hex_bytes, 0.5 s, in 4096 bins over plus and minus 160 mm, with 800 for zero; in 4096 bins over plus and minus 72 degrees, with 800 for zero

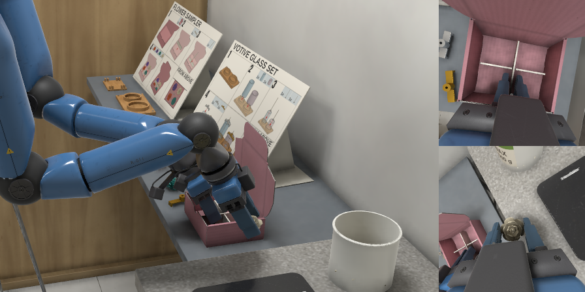R 96 714 1235, 49 87 10, -1 12 -99, 47. L 23 814 1436, 42 89 15, 33 0 -94, 16. Base. Camera 848, 2 41 91, 100 -5 0

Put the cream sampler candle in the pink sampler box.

70D4C58528307837858609346A252B7DC8227B9D5A800800800
